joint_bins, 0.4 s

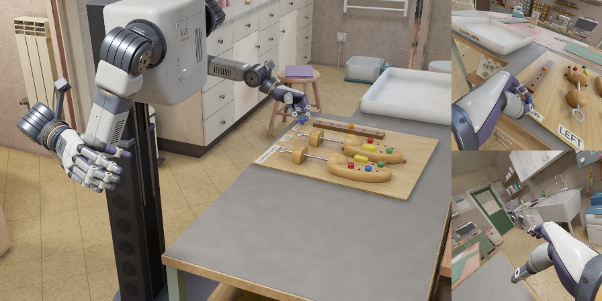R joints -20 3 96 137 86 -77 34, 224 -513 253, 87 31 -38, 40 -90 18, 96, tips 15 -12 123, 21 106 124, 4 106 125, -13 107 122, -28 104 102. L joints -51 31 24 131 36 -26 64, 357 342 33, 50 -57 -65, -75 -66 0, 5, tips 15 -32 124, 16 -59 125, 7 -44 67, -10 -41 59, -21 -40 53. Torso joints 744. Base. Camera 788 -1280 725, -36 82 -44, 92 39 -3

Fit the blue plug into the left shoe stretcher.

128 128 127 128 127 128 128 255 128 128 128 128 128 128 128 128 128 128 128 128 128 128 128 149 129 132 144 122 93 141 0 128 128 128 128 128 128 128 128 128 128 128 128 128 128 128 128 128 128 128
